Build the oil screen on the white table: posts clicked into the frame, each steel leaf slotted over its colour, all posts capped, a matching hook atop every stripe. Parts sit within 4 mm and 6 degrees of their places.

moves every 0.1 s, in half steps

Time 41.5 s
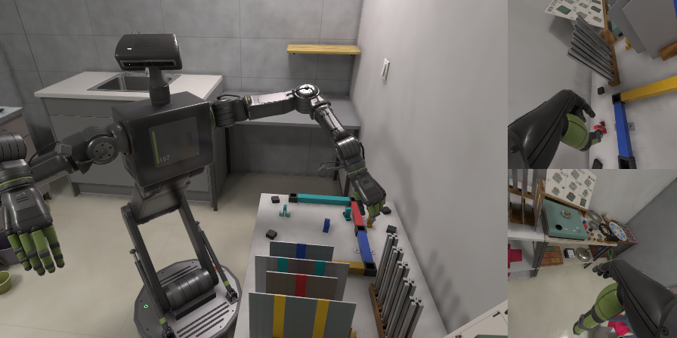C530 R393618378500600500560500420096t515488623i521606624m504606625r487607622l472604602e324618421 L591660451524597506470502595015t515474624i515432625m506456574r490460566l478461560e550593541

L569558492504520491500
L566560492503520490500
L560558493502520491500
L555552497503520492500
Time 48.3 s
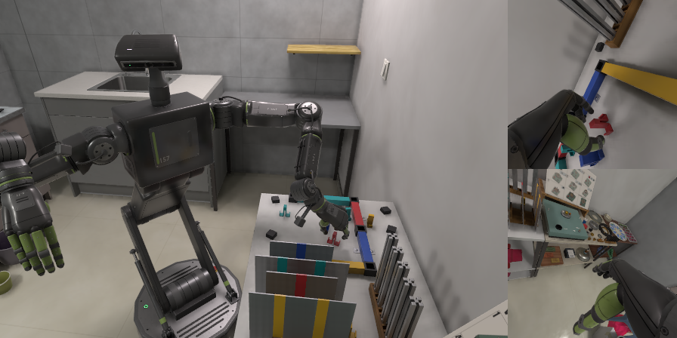C530 R393618378500600500560500420096t515488623i521606624m504606625r487607622l472604602e324618421 L569685460517594530410503544030t515484624i515422626m506456574r490460565l479461559e550603524

L500468503
L506458505501504498500
L516458512500512497500
L538466526501520496500
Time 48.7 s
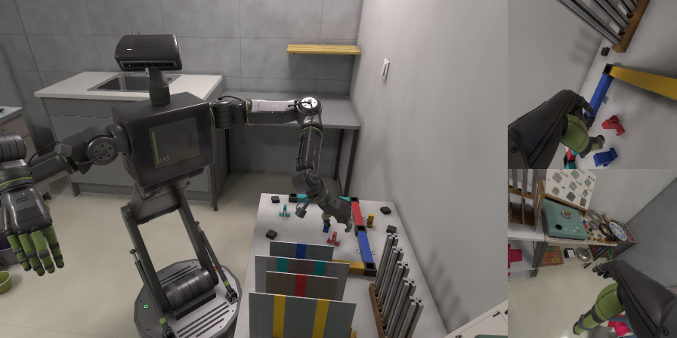C530 R393618378500600500560500420096t515488623i521606624m504606625r487607622l472604602e324618421 L572677462520594529413504549030t515484624i515422626m506456574r490460566l479461560e551600529

L565476544504528495500
L583488556505532494500
L589496565503534492500
L588500569503536492500
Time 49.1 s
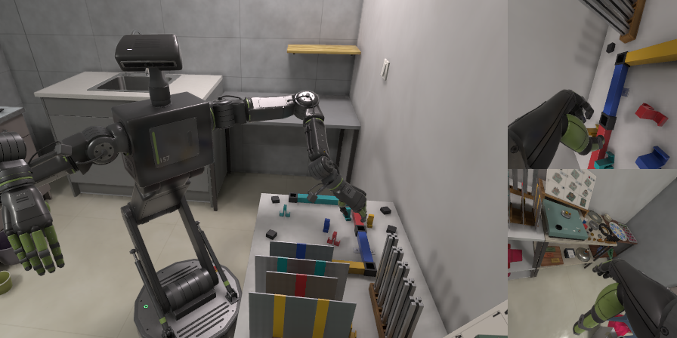C530 R393618378500600500560500420096t515488623i521606624m504606625r487607622l472604602e324618421 L590675474531591526427506568030t515484624i515422626m506456574r490460566l479461560e550600546

L586502572505538494500
L584504574505538494500
L584508574506536495500
L580514570506534495500
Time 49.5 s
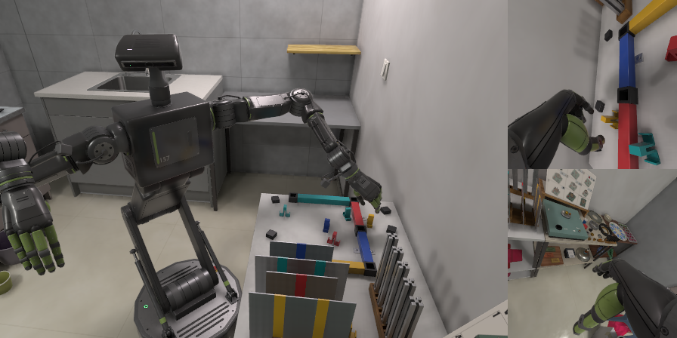C530 R393618379500600500560500420096t515488623i521606624m504606625r487607622l472604602e324618421 L608677489541589520448504585030t515484624i515422626m506456574r490460566l479461560e547602562

L573518563505534496500e492510527
L566520555504530498500e497510508
L556518542504524498500e499510494
L544516531502520497500e503514490
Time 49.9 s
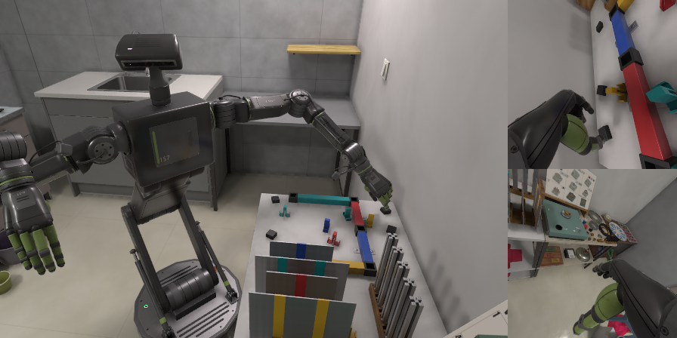C530 R393618379500600500560500420096t515488623i521606624m504606625r487607622l472604602e324618421 L622681499546588514466503594030t515484624i515422626m506456574r490460566l479461560e546604564

L537518528504518498500e500520490
L533520525504516498500e501524488
L525526519502514497500
L519524512502512497500
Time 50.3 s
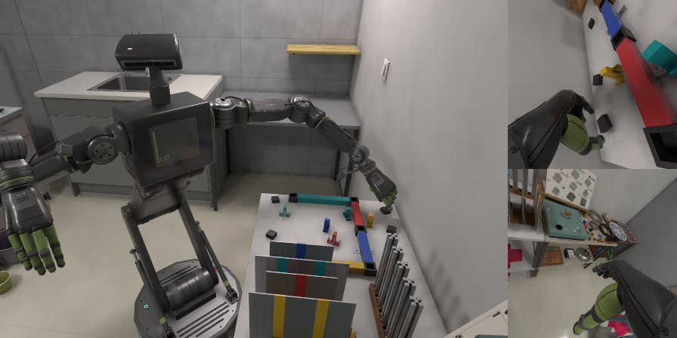C530 R393618379500600500561500420096t515488623i521606624m504606625r487607622l472604602e324618421 L629687504548587511476501597030t515484624i515422626m506456574r490460566l479461560e547609562

L508512506501508498500
hold
hold
hold
hold
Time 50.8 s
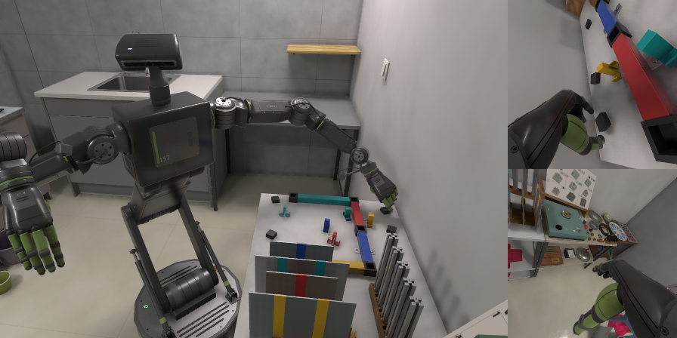C530 R393618379500600500560500420096t515488623i521606624m504606625r487607622l472604602e324618421 L630688504549587510478501598030t515484624i515422626m506456574r490460566l479461560e547611561

L497498500
L496498499
hold
hold
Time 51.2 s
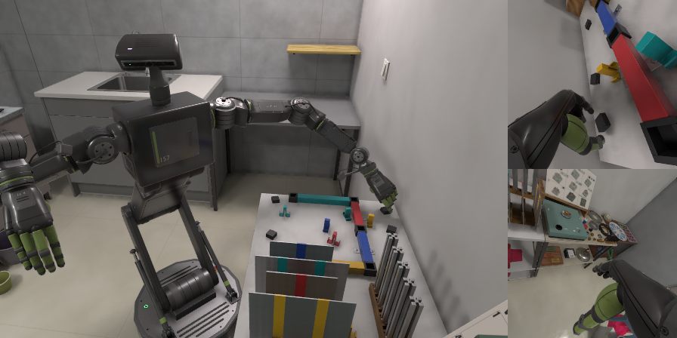C530 R393618379500600500560500420096t515488623i521606624m504606625r487607622l472604602e324618421 L629688504549587510478501598030t515484624i515422626m506456574r490460566l479461560e547611561

L501508498
L500516497
L500516497
L500510500
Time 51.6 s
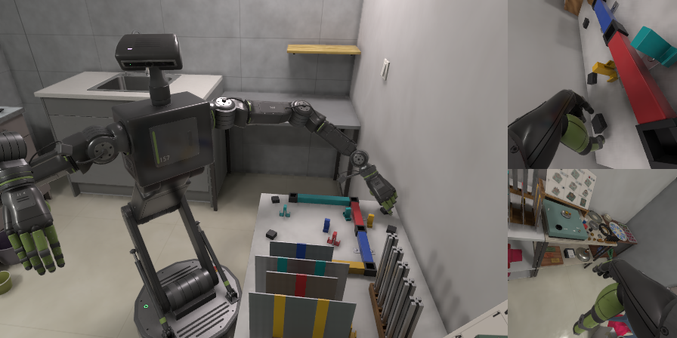C530 R393618379500600500560500420096t515488623i521606624m504606625r487607622l472604602e324618421 L630691503549587510478501598030t515484624i515422626m506456574r490460566l479461560e547613560

hold
hold
hold
L500500500t500495500i500506500
L500502500
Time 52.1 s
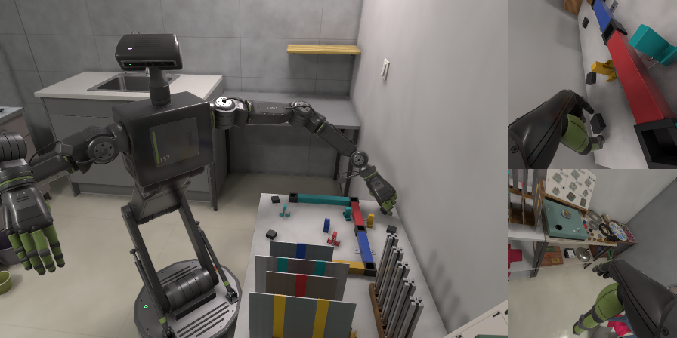C530 R393618379500600500560500420096t515488623i521606624m504606625r487607622l472604602e324618421 L630691504549587510478501598029t515484624i515423626m506456574r490460566l479461560e547614559

Li500506500
L497500500t500496500i500506500
Li500506500
L499498502t500496500i500506500
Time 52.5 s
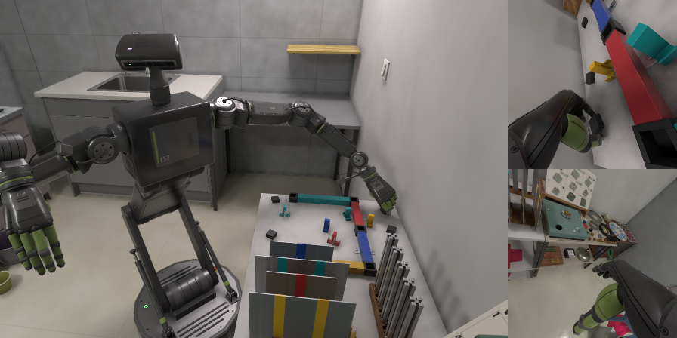C530 R393618379500600500560500420096t515488623i521606624m504606625r487607622l472604602e324618421 L630692503549587510478501598019t515478624i515431626m506456574r490460566l479461560e547614559

Lt500496500i500506500
Lt500496500i500506500
Lt500498500i500505499
L497496500t501491498i502510497m500500498r500499499l500499498
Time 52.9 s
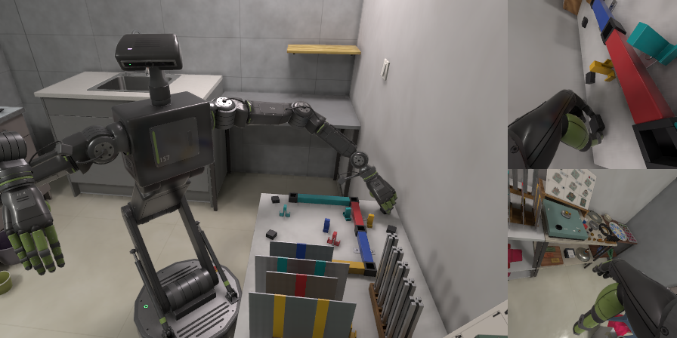C530 R393618379500600500560500420096t515488623i521606624m504606625r487607622l472604602e324618421 L630692504549587510478501598016t515477625i515435626m506456574r490460566l479461560e547614559

L497484500t502484496i503516494m500500497r500500497l501500497
L493470502500504500500t502482495i503516494l501499497
L476462505498510499500t501481495i502517494m500500497r500500497l501499497
L456458509495514496500i502517495m500500497r500500497
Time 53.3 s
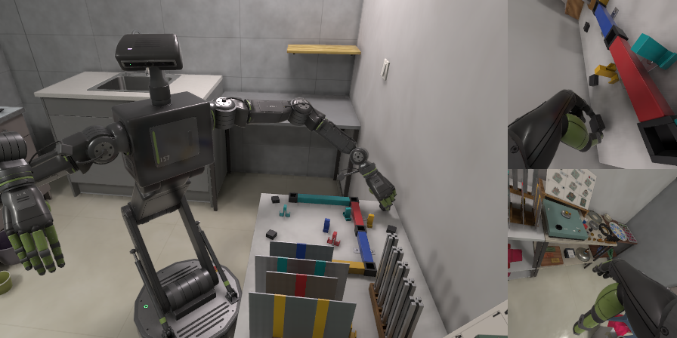C530 R393618378500600500560500420096t515488623i521606624m504606625r487607622l472604602e324618421 L628687504549587508482501598014t515476624i516436625m507456571r490460563l479460556e546611563

L431460515495518496500m500500497l500500498
L414464518495520496500m500500497r500500497l500500498
L402470516495518496500
L399476514494514498500i503518494m500500497r500499497l500499498
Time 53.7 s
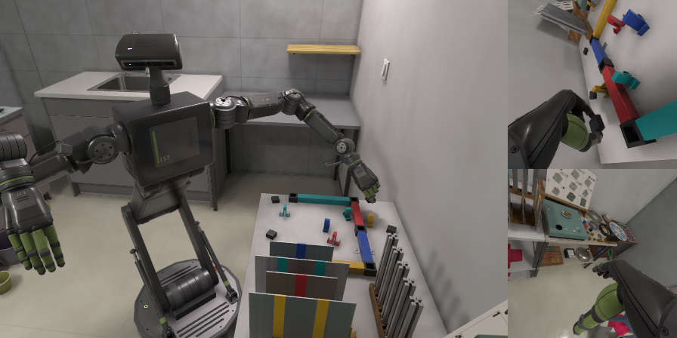C530 R393618379500600500560500420096t515488623i521606624m504606625r487607622l472604602e324618421 L611680507553585498495505600014t515475624i515436626m507456567r490460559l479460554e538606580

L399482511496510499500
L398490508498508499500m500500497l500499498
Re500502500 L402498501500506500500m500500497r500499498e462494544
L404508495e468506536
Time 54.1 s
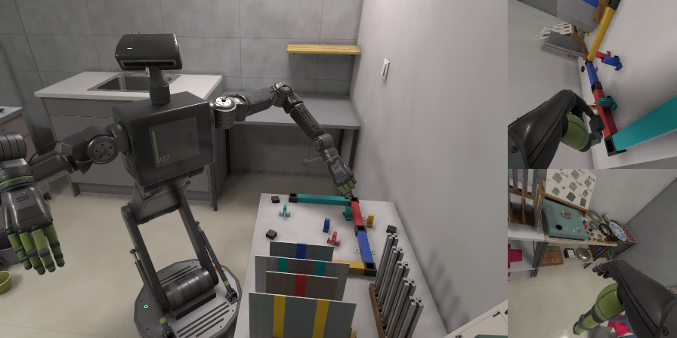C530 R393618379500600500560500420096t515488623i521606624m504606625r487607622l472604602e324618421 L589678509553584494501507600014t515475624i515436626m507456564r490459557l478459552e529603592

Re500502500 L406516484502504501500e475518523
Re499500502 L407524474503504502500t502482495m500499499r499498499e485524514
L408522466503506502500e494522505
L407522467505508504500e505512494
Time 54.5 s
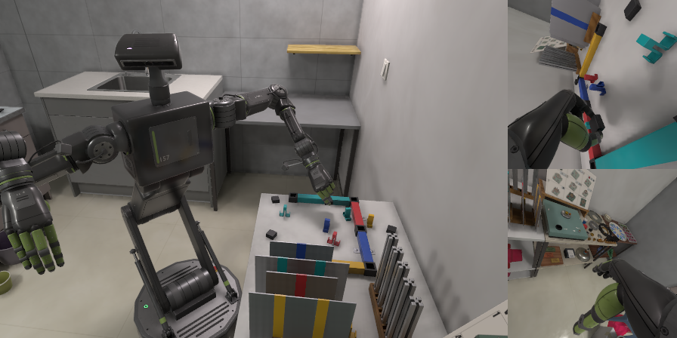C530 R393618379500600500560500420096t515488623i521606624m504606625r487607622l472604602e324618421 L569682504552585493505505600014t515475624i515436626m507455562r490457556l478459551e525607595

L415520470505510504500e516500482
L425524473506510502500e524496475
L447530480506508502500e529492475
L471530488503508502500e525494474
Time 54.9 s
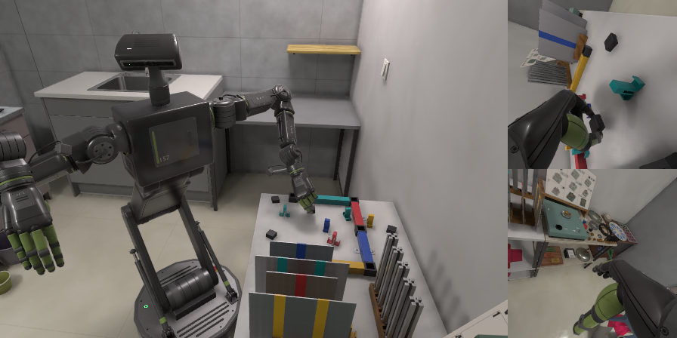C530 R393618379500600500560500420096t515488623i521606624m504606625r487607622l472604602e324618421 L553687498550586493511501599015t515475624i515436626m507455562r490457556l478459551e529607591

L488520496
L496508499
hold
hold
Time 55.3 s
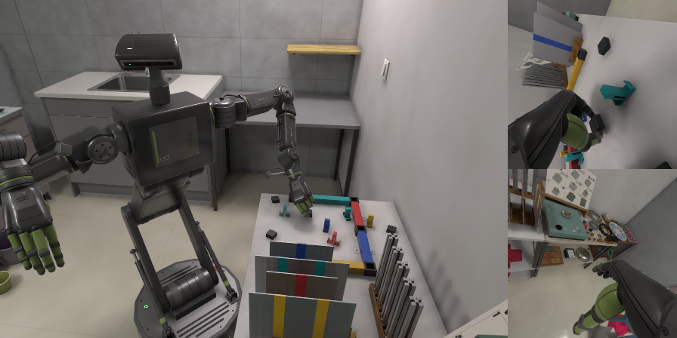C530 R393618379500600500560500420096t515488623i521606624m504606625r487607622l472604602e324618421 L551690498549587493513501599015t515475624i515436626m507455562r490457556l478459551e531607589

hold
hold
L503500500
hold
L503500500
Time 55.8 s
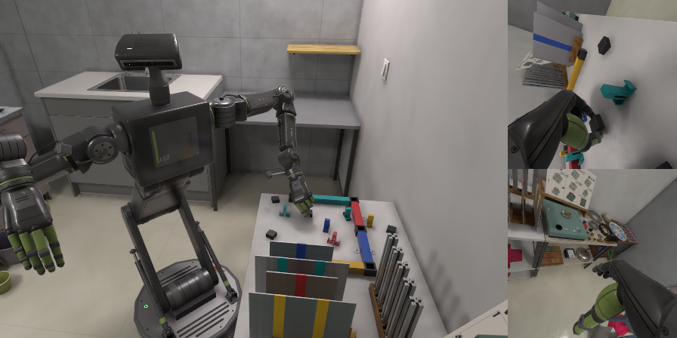C530 R393618379500600500560500420096t515488623i521606624m504606625r487607622l472604602e324618421 L552690498549587493513501599015t515475624i515436626m507455562r490457556l478459551e531607589

hold
hold
L501502498505500504500
L501506498508500506500
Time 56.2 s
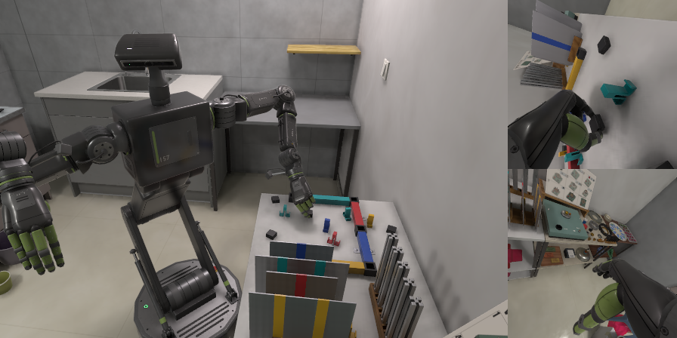C530 R393618379500600500560500420096t515488623i521606624m504606625r487607622l472604602e324618421 L552691497548588494514499599015t515475624i515436626m507455562r490457556l478459551e532606588

L501508498
hold
L499502502
hold
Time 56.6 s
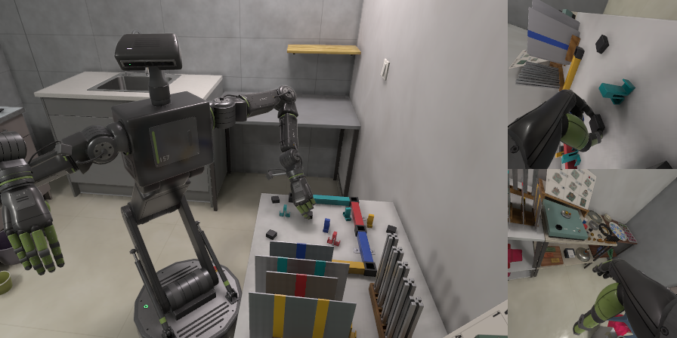C530 R393618379500600500560500420096t515488623i521606624m504606625r487607622l472604602e324618421 L552692498547588496514498599015t515475624i515436626m507455562r490457556l478459551e533606587

hold
hold
Lt501491498i502509497
Lt499500500i500501500
Lt500502500i500498500
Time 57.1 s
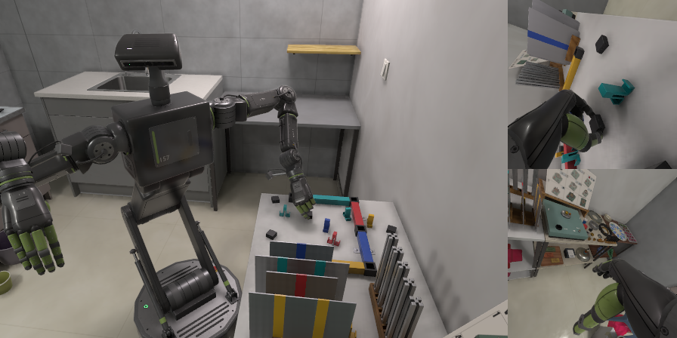C530 R393618379500600500560500420096t515488623i521606624m504606625r487607622l472604602e324618421 L552692498547588496514498599016t515477624i515435626m507455562r490457556l478459551e533606587

Lt500504500i499496500
Lt501510500i500487500m500501503r500501502l500501502
Lt500510500i500487500m500501506r501503503l500501504
Lt500505500i500491500r500501505l500501503
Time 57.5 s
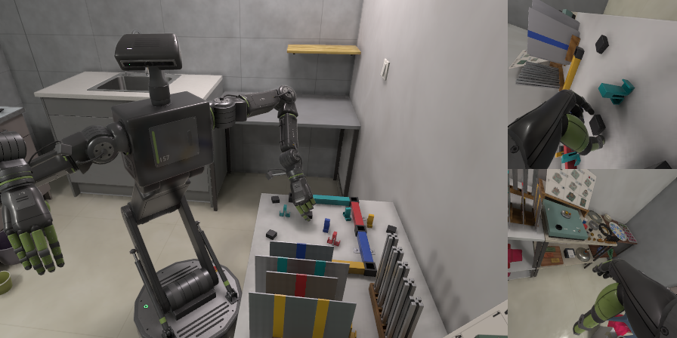C530 R393618379500600500560500420096t515488623i521606624m504606625r487607622l472604602e324618421 L552692498547588496514498599031t515486624i515422626m507456566r490459558l478460554e533606587

Li500498500m499500506r500501503l501501505
Lt500498500m499500506r499499505l501501504
Lm500500505r500501505l501501504
Lr500501505l500500502
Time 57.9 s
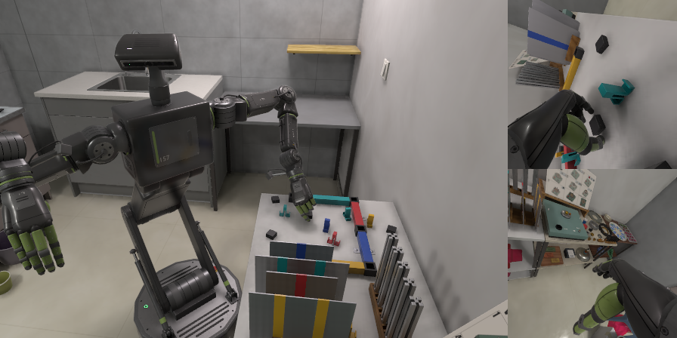C530 R393618379500600500560500420096t515488623i521606624m504606625r487607622l472604602e324618421 L552692498547588496514498599030t515485624i515422626m506456573r490459564l479461559e533606587

L501498498m500500502l500500501
L501488498l500500501
L500474500
L503460500500494503500
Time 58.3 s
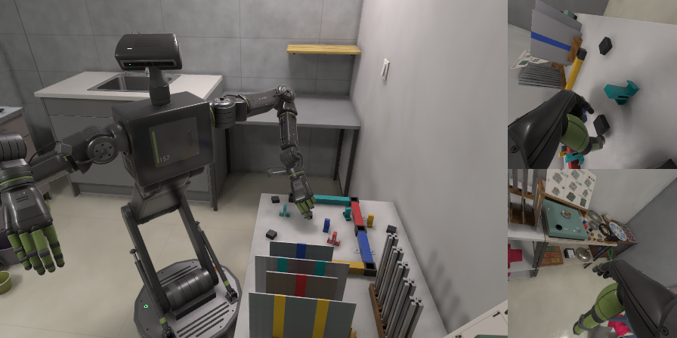C530 R393618379500600500560500420096t515488623i521606624m504606625r487607622l472604602e324618421 L552688497547588496513498599030t515484624i515422626m506456574r490460566l478461560e532606588

L514448495499484504500
L531446489496476505500
L555454481496470505500
L574466476496466505500
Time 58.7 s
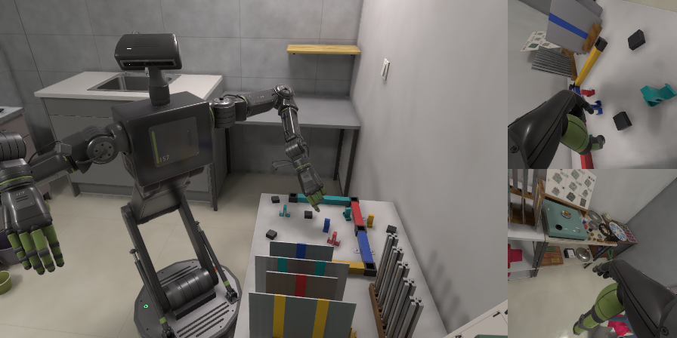C530 R393618379500600500560500420096t515488623i521606624m504606625r487607622l472604602e324618421 L560678495544590502494500600030t515484624i515422626m506456574r490460566l478461560e531605589

L585476471496464505500
L589486469496464505500
L589492469495466506500
L589494469495466506500
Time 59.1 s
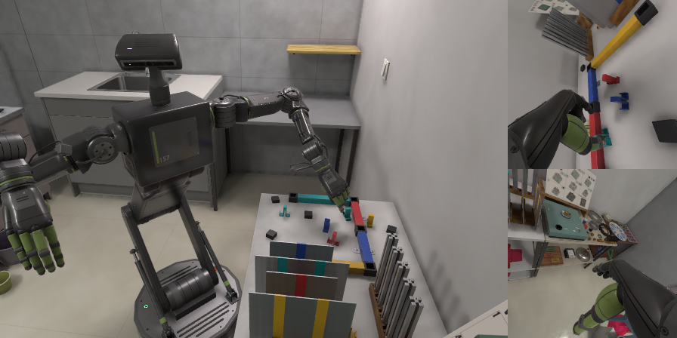C530 R393618379500600500560500420096t515488623i521606624m504606625r487607622l472604602e324618421 L579676489537592511469502595030t515484624i515422626m506456574r490460566l478461560e539605579

L589496469496464505500
L589498469496464505500
L590500470496466505500
L589502472495466504500
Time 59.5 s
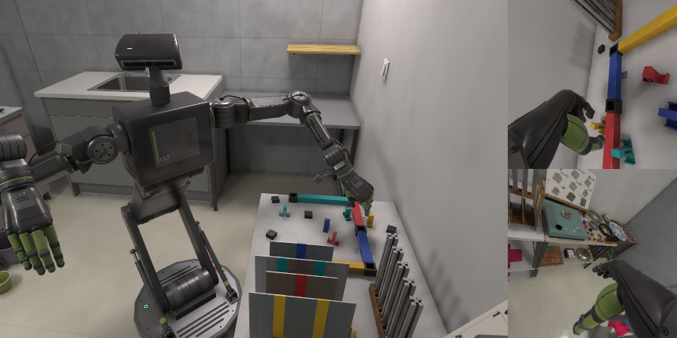C530 R393618379500600500560500420096t515488623i521606624m504606625r487607622l472604602e324618421 L598676482529594517445502583030t515484624i515422626m506456574r490460566l478461560e546605565

L588504474495466504500e524498425
L587508475496464505500
L587512475496464505500
L577524478496468505500
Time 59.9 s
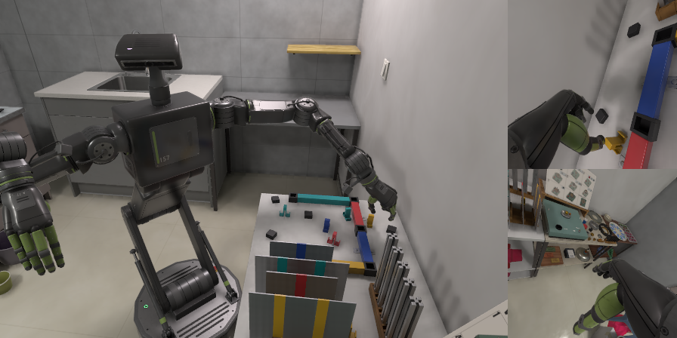C530 R393618378500600500560500420096t515488623i521606624m504606625r487607622l472604602e324618421 L616678477520596521425501566030t515484624i515422626m506456574r490460566l478461560e550606547

L566534482496470505500
L546538489498474503500
L522534497499482502500
L509524502498490499500
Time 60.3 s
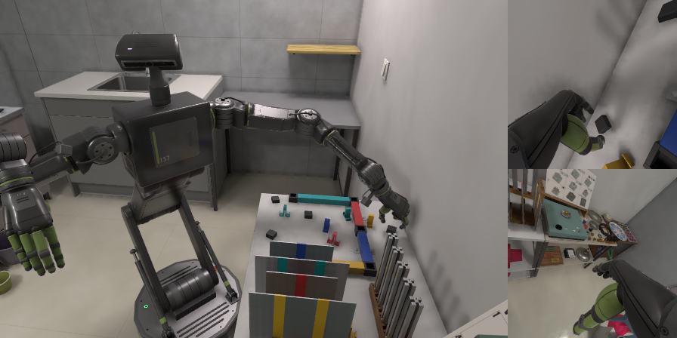C530 R393618378500600500560500420096t515488623i521606624m504606625r487607622l472604602e324618421 L625686474513597522415500553030t515484624i515422626m506456574r490460566l478461560e551612532

L503510502498496499500
hold
hold
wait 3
L496498505
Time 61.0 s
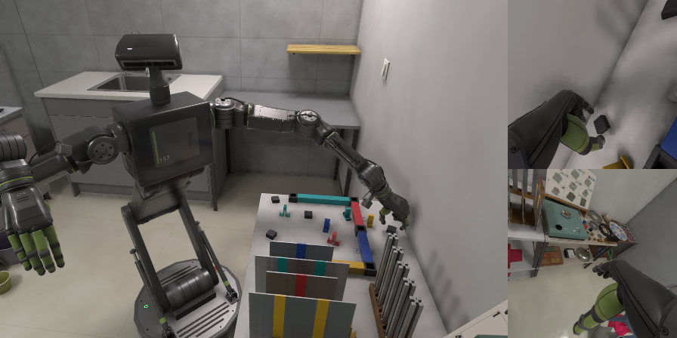C530 R393618378500600500560500420096t515488623i521606624m504606625r487607622l472604602e324618421 L625687474514597521414501552030t515484624i515422626m506456574r490460566l478461560e550613531

hold
hold
hold
L500508500t500495500i500506500
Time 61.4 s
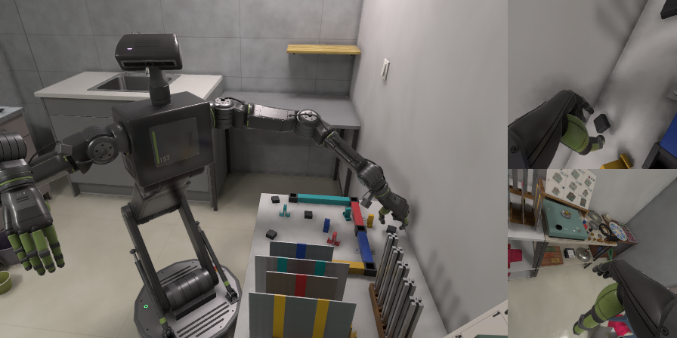C530 R393618378500600500560500420096t515488623i521606624m504606625r487607622l472604602e324618421 L625687475514597521414501552030t515484624i515422626m506456574r490460566l478461560e550613532

L500520500
L500522500i500507500
L500514503t500496500i500507500
L499506502t500496500i500507500
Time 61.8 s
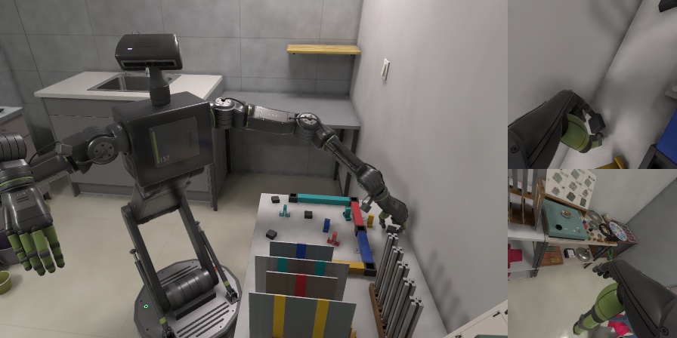C530 R393618378500600500560500420096t515488623i521606624m504606625r487607622l472604602e324618421 L625691474513597522414500552020t515479624i515430626m506456574r490460566l478461560e550615530

L499500502t500496500i500507499
Lt500496500i500507499
Lt500501500i500503500
Lt500494498i501507498m500500499r500500499l501500499
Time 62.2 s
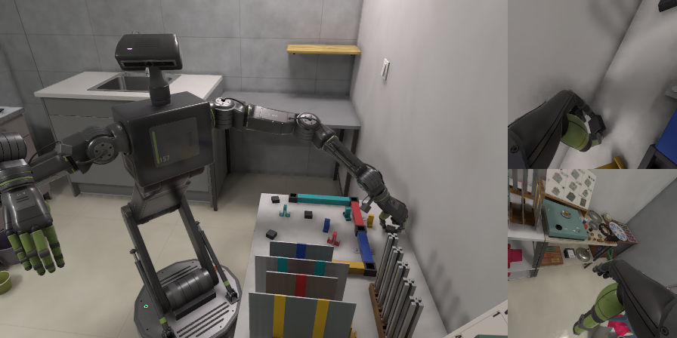C530 R393618378500600500560500420096t515488623i521606624m504606625r487607622l472604602e324618421 L625692474514597521414501552017t515478625i515435626m506456574r490460566l478461560e550615530

L499494502500502500500t501487497i502513496m500500497r500500497l501500497
L497480500500504500500t502481495i503517494
L492462501500506500500m500500497r500500497
L472452501500516500500m500500497r500500497l501500497e505466546
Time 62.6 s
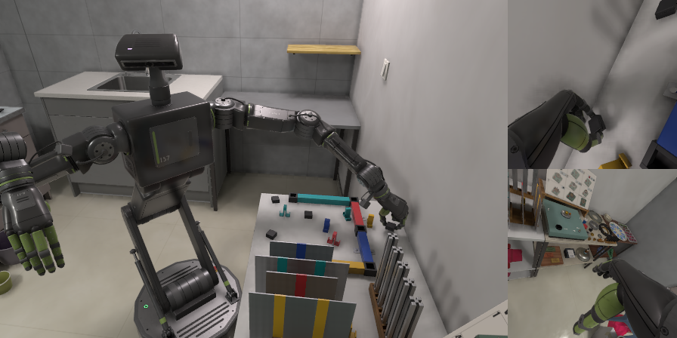C530 R393618378500600500560500420096t515488623i521606624m504606625r487607622l472604602e324618421 L624687474514597521417500555014t515476624i516436625m506456571r490460563l479461557e550613532

L447450500499524502500t501483496m500500497e503462565
L420458500499532502500m500500497r500500497e498468579
L401466498497536500500m500500497r500500497l500500498e494474581
L391478498497538500500
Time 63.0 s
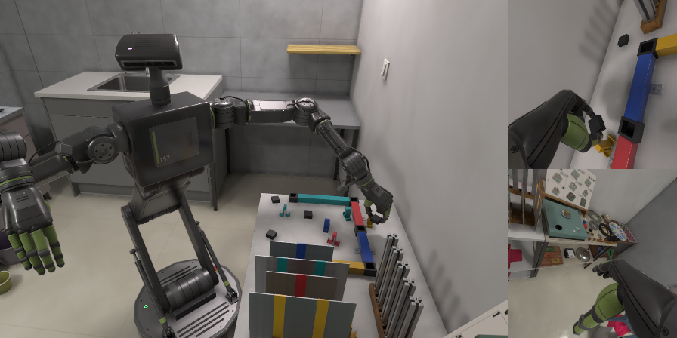C530 R393618379500600500561500420096t515488623i521606624m504606625r487607622l472604602e324618421 L606679474519597516432502574014t515476624i516436625m506456567r490460560l479461554e550606548

L388484498499538502500m500500497r500499497l500499498
L389486501499540502500
L392486506499540502500t502483496m500500497
L393486512500538500500m500499498r500499499l500499499
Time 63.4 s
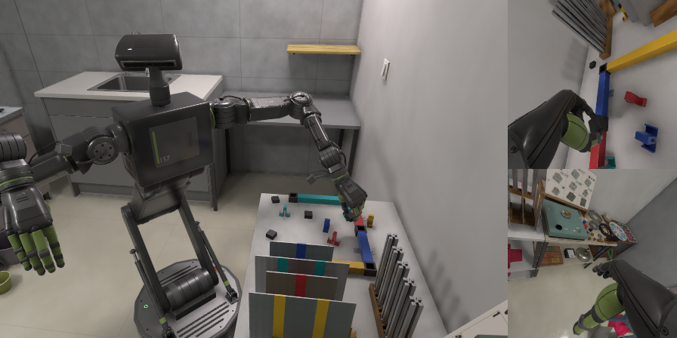C530 R393618378500600500560500420096t515488623i521606624m504606625r487607622l472604602e324618421 L583676474523597509456502590014t515476624i516436625m506456564r490460557l479460552e547605562

L394484515500538500500
L394488517502538501500
L395496519502540501500m500500499r499499499l500499499
L401512518502538501500
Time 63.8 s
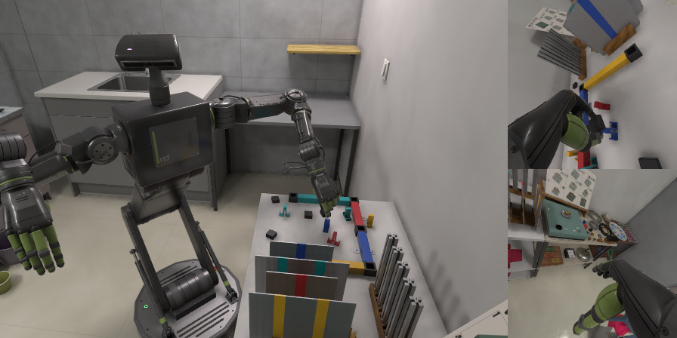C530 R393618379500600500560500420096t515488623i521606624m504606625r487607622l472604602e324618421 L561674477525597503483502599015t515476624i516436625m506455563r490459557l478458551e543605572

L411530518502536501500
L434552515502534501500r500498499
L457564510500532500500
L478560506500524500500
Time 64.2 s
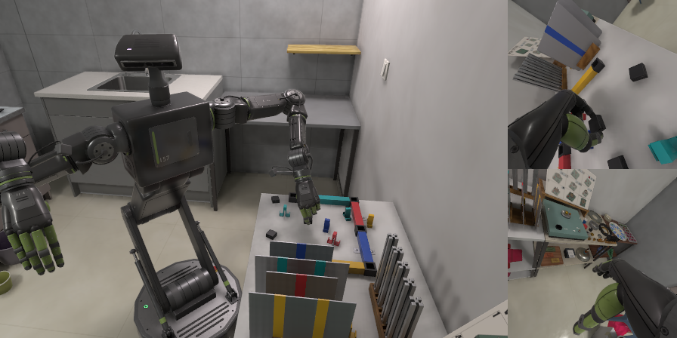C530 R393618379500600500560500420096t515488623i521606624m504606625r487607622l472604602e324618421 L548685480526597497507501600015t515476624i516436625m506455562r490457556l478458551e541607575

L490546503500518500500
L497524500
hold
hold
hold
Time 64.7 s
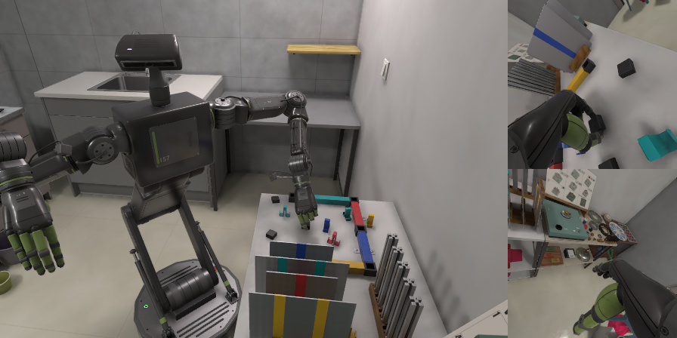C530 R393618379500600500560500420096t515488623i521606624m504606625r487607622l472604602e324618421 L547690480525597496513501599015t515476624i516436625m506455562r490457556l478458551e542608573

hold
hold
L503500500
hold
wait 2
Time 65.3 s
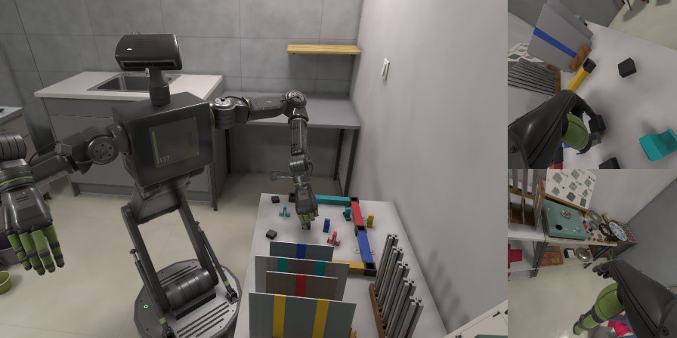C530 R393618379500600500560500420096t515488623i521606624m504606625r487607622l472604602e324618421 L548690480525597496513501599015t515476624i516436625m506455562r490457556l478458551e542608573

L499502502
L499508502500500497500t503482496
L500508500
L500506500498500499500
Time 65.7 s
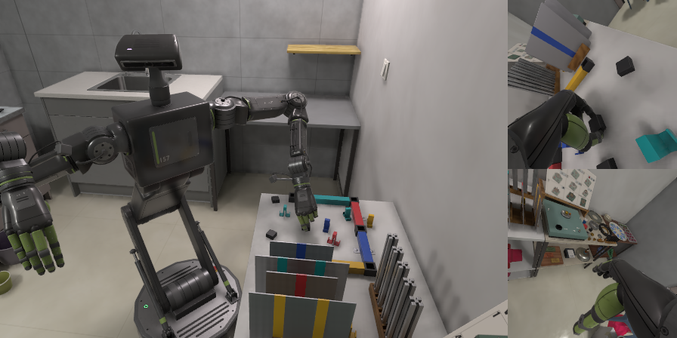C530 R393618379500600500560500420096t515488623i521606624m504606625r487607622l472604602e324618421 L547692480527596495513501599015t517476624i516436625m506455562r490457556l478458551e542608572

hold
hold
hold
Lt501491498i501508498
Lt500501500i500501500
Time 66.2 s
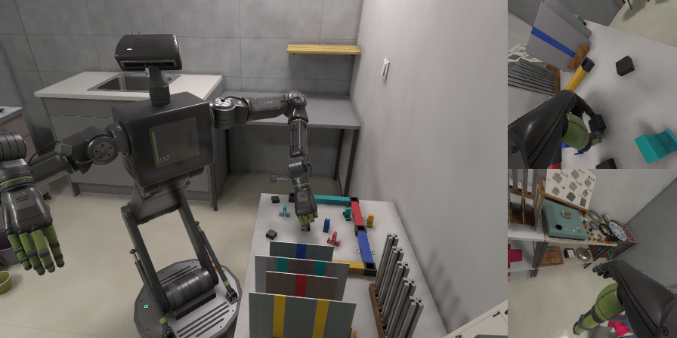C530 R393618379500600500560500420096t515488623i521606624m504606625r487607622l472604602e324618421 L547692480527596495513502599015t517476624i516436625m506455562r490457556l478458551e542608572

Lt500502500i500498500
Lt500504500i500496500
Lt500508500i500489500m500501503r500501502l500501501
Lt499508500i500489500m500501507r500504504l501503503
